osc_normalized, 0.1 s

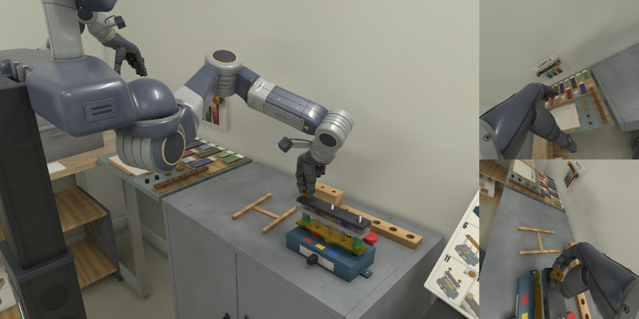R 482 -266 1063, 0 0 -100, 54 84 0, 20, tips 14 27 124, 24 60 126, 6 64 125, -10 43 56, -22 42 51. L 322 331 1303, 0 -1 -100, -97 -26 0, 96, tips 15 12 123, 21 -106 124, 4 -106 125, -13 -107 122, -28 -104 102. Base. Camera -254 -840 1555, 61 69 -40, 74 -67 -2

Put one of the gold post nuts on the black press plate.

[0.000, 0.000, 0.000, 0.001, 0.000, -0.123, 0.89, -0.004, -0.040, 0.012, 0.002, 0.020, 0.006, 0.001, 0.023, 0.008, 0.000, 0.000, 0.000, 0.000, 0.000, 0.000, 0.000, 0.000, 0.000, 0.000, 0.000, 0.000, -1.00, 0.000, 0.000, 0.000, 0.000, 0.000, 0.000, 0.000, 0.000, 0.000, 0.000, 0.000, 0.000, 0.000, 0.000, 0.000, 0.000, 0.000, 0.000]
